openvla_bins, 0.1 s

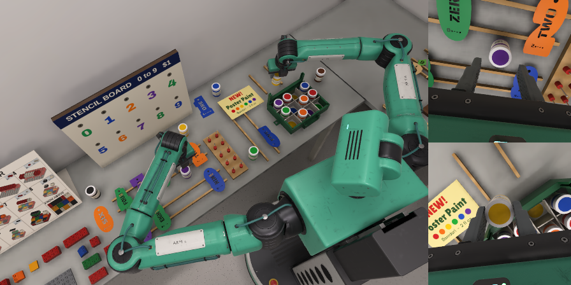R 279 -299 1333, 3 20 98, 99 -14 0, 40. L -124 92 1208, 6 44 90, 82 -54 21, 55. Base. Camera 1221, -7 -44 -89

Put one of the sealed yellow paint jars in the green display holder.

146 134 124 129 133 138 80 128 128 128 128 128 128 129 128 128 128
